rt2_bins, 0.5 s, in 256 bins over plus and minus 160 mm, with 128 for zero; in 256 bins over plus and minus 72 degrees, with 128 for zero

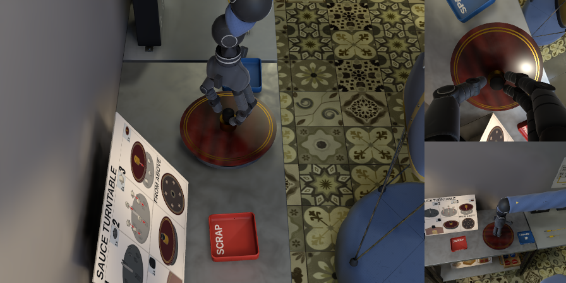R 652 121 103, 0 1 -100, -88 47 0, 35, tips 0 -29 177, 15 28 178, -15 28 178. Base. Camera 555 1321 1422, 7 -64 -77, -99 -10 -1

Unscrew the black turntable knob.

0 127 126 128 127 129 40 197 128 128 128 128 128 128 128 128 128 128 128 128
